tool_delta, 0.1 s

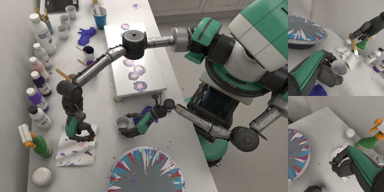R -152 754 267, 56 83 -3, -67 43 -60, 0, tips 15 38 124, 24 50 125, 6 51 125, -10 43 56, -22 42 51. L -31 844 364, -86 46 20, 22 -1 97, 49, tips 15 -14 124, 21 -78 126, 4 -77 125, -12 -73 121, -27 -90 109. Camera 901, 6 85 52, 100 -7 0

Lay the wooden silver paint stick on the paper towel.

R484538513486466503500t501511496i498493497m500495498r500500500l501499501 L500500500500500500485t500494499i500504500m500502499r500500500l500500500
